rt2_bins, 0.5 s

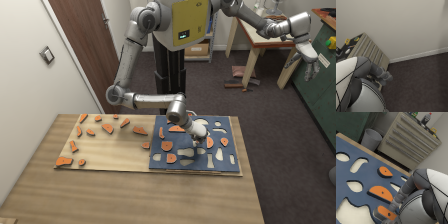R 535 -226 956, 0 0 -100, 72 69 0, 5, tips 16 35 134, 17 65 135, 7 48 69, -11 46 61. L 582 340 1162, 0 0 -100, -100 0 0, 104, tips 9 10 133, 25 -112 135, 6 -113 135, -11 -113 131. Base. Camera 892 -568 1737, -58 30 -75, 51 86 -6

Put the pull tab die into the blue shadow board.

0 209 175 128 129 128 152 255 128 128 128 128 128 128 128 128 128 128 128 128 128 128 128 128 128 128 0 128 128 128 128 128 128 128 128 128 128 128 128 128 128 128
